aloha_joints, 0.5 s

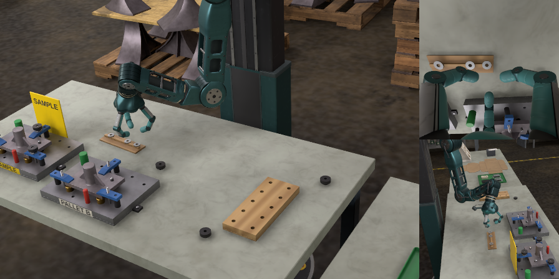R joints 36 0 121 -44 -112 -114, 266 -225 71, 0 0 -100, 54 84 0, 43, tips 0 -29 137, 26 15 137, -26 15 136. Torso joints 751. Base. Camera 1514 1020 1080, -68 -51 -52, -56 82 -8
[0.635, 0.007, 2.114, -0.759, -1.949, -1.986, 0.29, 0.000, -0.029, 0.137, 0.026, 0.015, 0.137, -0.026, 0.015, 0.136, 0.751, 0.000, 0.000, 0.000]

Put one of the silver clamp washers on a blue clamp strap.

[0.645, -0.013, 2.065, -0.748, -1.901, -1.934, 0.29, 0.000, -0.029, 0.137, 0.026, 0.015, 0.137, -0.027, 0.015, 0.137, 0.751, 0.000, 0.000, 0.000]
